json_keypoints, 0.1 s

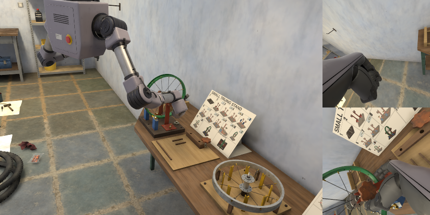R 433 -343 215, 46 89 -6, 51 -32 -80, 77, tips 16 3 124, 25 93 126, 5 96 125, -11 40 66, -27 38 59. L 440 420 362, 0 0 -100, -93 -37 0, 0, tips 21 -44 81, 20 -47 125, 5 -44 74, -11 -40 66, -27 -38 60. Base. Camera -774 -1124 871, 73 54 -42, 61 -79 6
{"right": {"points": [378.5, -449.6, 222.8, 408.6, -327.6, 254.0, 457.9, -358.5, 176.2], "thumb": [15.5, 2.6, 124.5], "index": [24.7, 93.2, 125.8], "middle": [5.0, 96.3, 125.3], "ring": [-11.3, 40.1, 66.5], "little": [-27.0, 37.6, 59.4]}, "left": {"points": [439.4, 419.9, 481.6, 430.6, 416.0, 361.5, 449.2, 423.5, 361.6], "thumb": [20.8, -43.9, 80.6], "index": [20.4, -47.3, 124.6], "middle": [5.0, -43.9, 74.1], "ring": [-11.3, -39.9, 66.1], "little": [-27.1, -37.7, 60.0]}, "base": [0.0, 0.0, 0.000]}

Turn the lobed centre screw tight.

{"right": {"points": [383.6, -446.2, 221.4, 407.1, -324.2, 252.0, 465.6, -352.6, 191.5], "thumb": [15.4, 5.4, 124.4], "index": [24.2, 88.4, 125.4], "middle": [5.0, 88.8, 125.4], "ring": [-11.1, 40.1, 66.4], "little": [-26.9, 37.6, 59.3]}, "left": {"points": [439.2, 420.0, 481.5, 430.5, 416.1, 361.5, 449.0, 423.6, 361.6], "thumb": [20.8, -44.0, 80.7], "index": [20.1, -47.9, 125.0], "middle": [5.0, -43.4, 74.5], "ring": [-11.1, -39.9, 66.0], "little": [-26.8, -37.0, 60.4]}}
